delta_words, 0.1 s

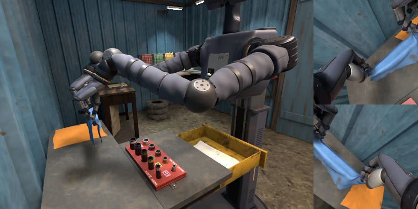R -347 204 721, -1 100 0, -76 -1 -65, 0, tips 17 33 123, 23 48 124, 7 45 124, -10 43 56, -22 41 51. L -252 205 561, 0 100 0, 94 0 33, 0, tips 18 -38 124, 23 -50 126, 5 -38 120, -10 -43 56, -22 -42 51. Base. Camera 1207, -2 29 96, 100 5 0

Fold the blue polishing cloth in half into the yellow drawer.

R right 9 up 5 near 1t500517494i498494497m498493496r500500500l500500500 L right 9 up 5t500482493i497512495m500501499r500500500l501501501
